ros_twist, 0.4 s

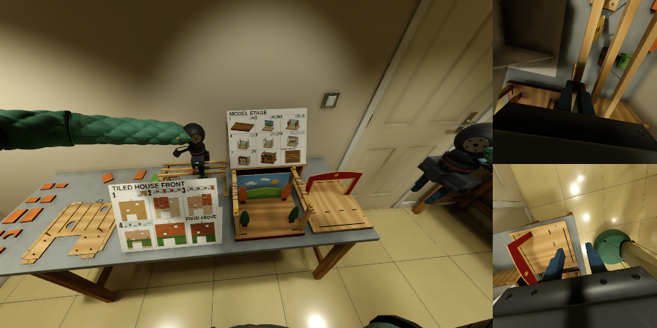R 435 -621 292, 0 0 -100, -100 0 0, 40. L 733 147 178, 0 0 -100, 100 0 0, 11. Base. Camera 145 -11 722, 75 -7 -65, -9 -100 0

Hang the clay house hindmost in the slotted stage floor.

right_twist: {linear: {x: 0.000, y: 0.000, z: 0.000}, angular: {x: 0.00, y: 0.00, z: 0.00}}
right_gripper: {position: 0.040}
left_twist: {linear: {x: 0.000, y: -0.002, z: 0.201}, angular: {x: 0.00, y: 0.00, z: 0.00}}
left_gripper: {position: 0.000}
cmd_vel: {linear: {x: 0.000, y: 0.000}, angular: {z: 0.000}}
